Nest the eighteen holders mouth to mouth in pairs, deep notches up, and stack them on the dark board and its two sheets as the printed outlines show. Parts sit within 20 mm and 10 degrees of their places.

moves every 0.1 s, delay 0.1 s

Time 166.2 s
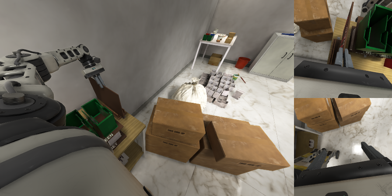C543 R606560214512592537595500470110e585541130 L432591370538587469438499422005e408536316 E538543

L519456492505498499500
L526459491508497498500
L530461489509497497500
L531462489509497497500
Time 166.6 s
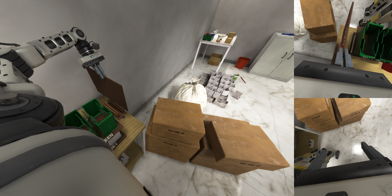C543 R606560214512592537595500470110e585541130 L441573367541589478441508420005e402530310 E538543

L531462488509497498500
L531462488509497498500
L531462489509497497500
L531463489509497497500
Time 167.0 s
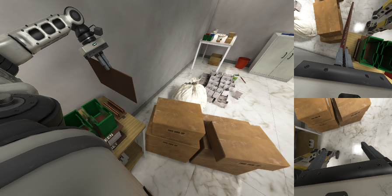C543 R606560214512592537595500470110e585541130 L456555361545589494446522419005e397527304 E538543

L530464489509497498500
L528465490509497498500
L522472492507498498500
L516480494505499499500
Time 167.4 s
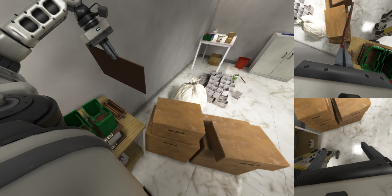C543 R606560214512592537595500470110e585541130 L467541357547588508450533420005e399528307 E538543

L508489497
L503496499501500499500
hold
L499500500501500500500
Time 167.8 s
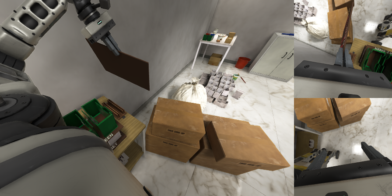C543 R606560214512592537595500470110e585541130 L470538356547588509451535420005e400528308 E538543

L500499500 B499500500
B493500500
B482500500
B469500500
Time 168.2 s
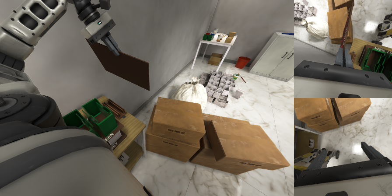C543 R606560214511592537596500470110e585541129 L470538356547588509450535421005e399528307 E538543

B457500500
B448500500
B441500500
B437500500
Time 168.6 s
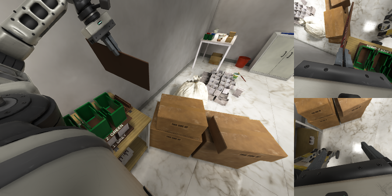C543 R606560214511592537596500470110e585541130 L470538356547588510450535421005e400528308 E538543

B436500500
B438500500
B443500500
B450500500
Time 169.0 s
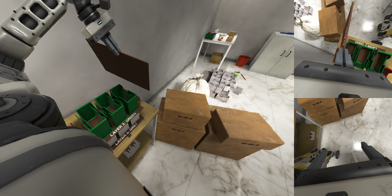C543 R607560214512592537595500470110e587541133 L470538356547588510451536421005e402528310 E538543

B458500500
B469500500
B482500500
B494500501
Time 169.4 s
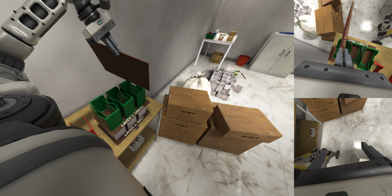C543 R607560214512592538595500470110e586541131 L470538356547588510451536421005e401528309 E538543

B500500507
B501500516
B500500528
L498499499 B500500538
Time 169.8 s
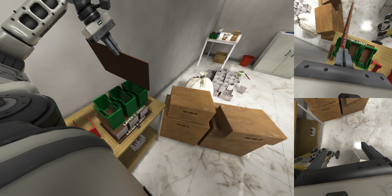C543 R606560214512592537596500470110e585541130 L470538356547588510450535421005e400528308 E538543

R500500501 L498499500 B500500548
B500500556
B499500563
B499500569
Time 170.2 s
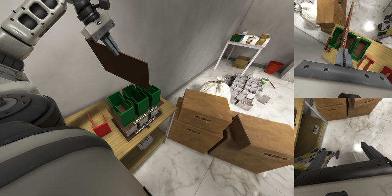C543 R607560214511592537596500470110e586541130 L469538356547588510451535421005e400528307 E538543

L499499499 B500500574
R500500500 B500500578
B500500580
B500500580
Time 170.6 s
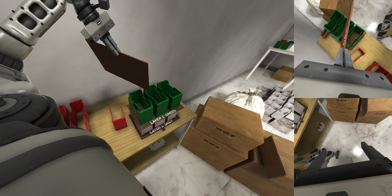C543 R607560214511592537596500470110e586540130 L469538356547588510451535421005e400528307 E538543

B500500578
R500500500 L500499500 B500500576
B500500572
B500500567
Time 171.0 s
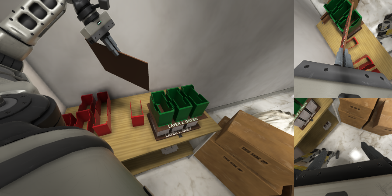C543 R606560215511592537595500470110e583540128 L469538356547588510451535421005e402528310 E538543

B500500560
B500500553
L501499500 B500500544
R500500499 B500500534
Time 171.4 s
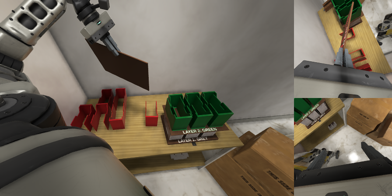C543 R606560215512592537595500470110e586540130 L469538356547588510451535421005e400528307 E538543

L501499500 B500500524
B500500513
R500500499 L501499500
hold
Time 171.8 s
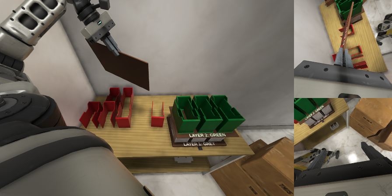C543 R606560214512592537595500470110e586541130 L469538356547588510451535421005e400528308 E538543

hold
hold
L514499494
L531499488501500500500
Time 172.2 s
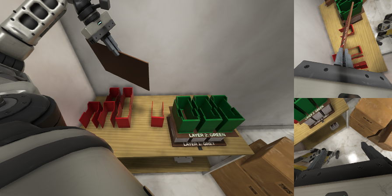C543 R606560214512592537595500470110e586541130 L472538355547588510451535420005e401528309 E538543

L543499483502501500500
L548498481
L550499480501501499500
L550500480502501499500
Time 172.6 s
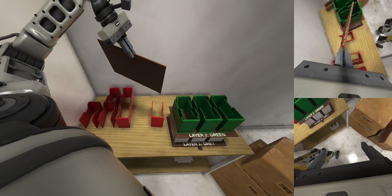C543 R606560214512592537595500470110e585541130 L492538347547588511450537421005e411531319 E538543

L550501480506499498500
L550502481511497497500
L549505482515496496500e532501518
L548507482516495495500
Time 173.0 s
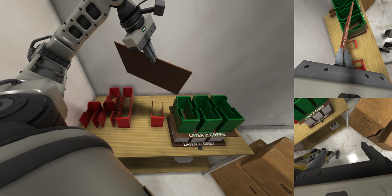C543 R606560214512592537595500470110e585541130 L511539340549584522454547425005e422533326 E538543

L546512481516495495500
L546516481515496494500
L544520483515496494500
L542523484515495495500
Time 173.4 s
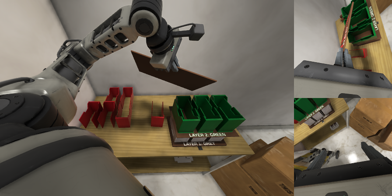C543 R606560214512592537595500470110e586541130 L531545332553572545464567435005e439534333 E538543

L540524484516495495500
L540525484516496494500
L539526485517496493500
L538526485517495493500
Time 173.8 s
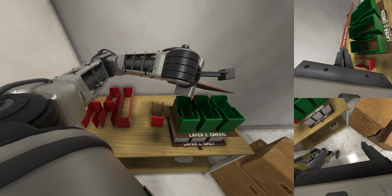C543 R606560214512592537595500470110e586541130 L549556325554555564474583450005e461541335 E538543

L538526485517495493500
L537526485517496493500
L537527485517496493500e545517477
L537527484517496493500e545515473
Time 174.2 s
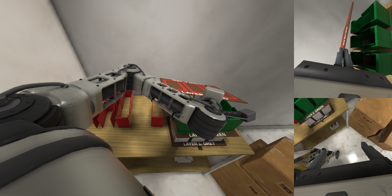C543 R606560214512592537595500470110e586541130 L565568318554531578487595471005e483550328 E538543

L537527484518496493500
L535527484517496494500
L530525486513496495500
L524523489509497497500
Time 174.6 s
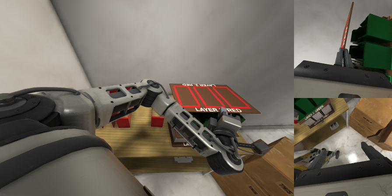C543 R606560214512592537595500470110e585541130 L582582310550504587499600496005e504561311 E538543

L515518494
L507512499
L502507501
L501503501
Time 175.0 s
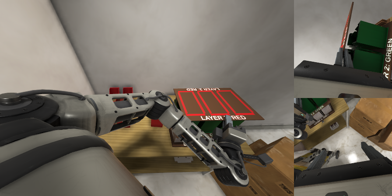C543 R606560214512592537595500470110e585541130 L586587308549501587500600499005e508564305 E538543

hold
hold
hold
L498507500502500500500
L497514499503499501500
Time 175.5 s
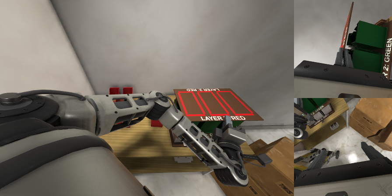C543 R606560214512592537595500470110e585541130 L587588308549501587500600499005e507565305 E538543

L498517499
L499515499
L499511500
L500507500
